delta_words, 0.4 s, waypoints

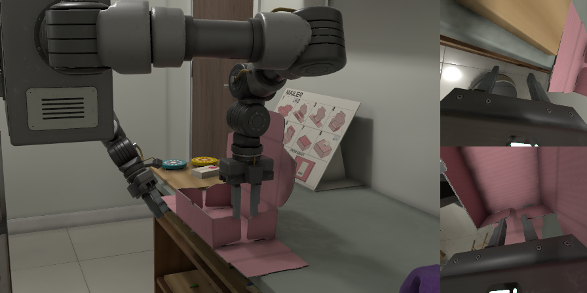R 63 387 1091, 0 100 0, 91 0 41, 32. L -164 518 1444, 57 77 -28, 34 -53 -78, 60. Camera 1264, 0 22 98, 100 -2 0

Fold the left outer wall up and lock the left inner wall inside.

R right 1 down 9 near 2 tipaway 0 open 5 L right 25 up 91 near 12 tipaway 2 tipleft 1
